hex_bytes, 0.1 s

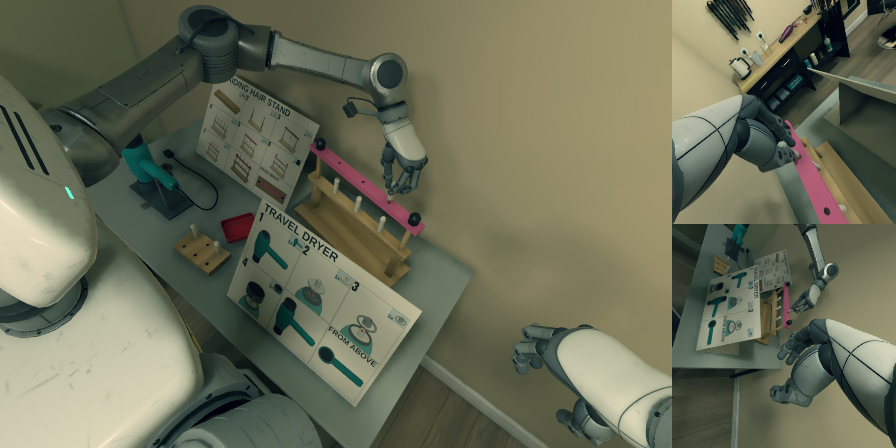R 289 400 95, 25 96 7, -31 1 95, 43, tips 14 21 134, 26 80 136, 7 80 135, -11 44 71. L 190 542 544, 1 100 -1, -62 2 78, 3, tips 17 -39 134, 26 -56 135, 7 -60 135, -11 -46 60. Base. Camera 861, 9 78 62, 99 -11 0

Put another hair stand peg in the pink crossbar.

8008008008008008009408008008008008008008008008008008008007FB80580D800800800FFF800800800800800800800800800800800800800800800
